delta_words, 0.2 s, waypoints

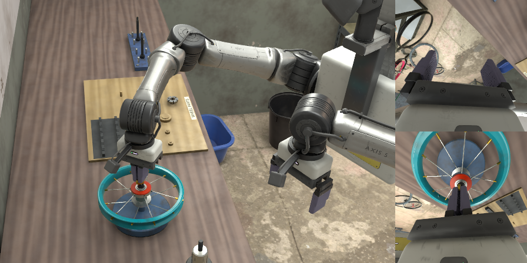R -102 833 941, 0 100 0, -93 0 37, 3. L 230 690 748, 0 100 0, -64 0 77, 94. Base. Camera 1830, 3 60 80, 100 -5 0

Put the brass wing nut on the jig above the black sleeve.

R left 1 down 1 cw 4 close 3 L right 0 B500500500
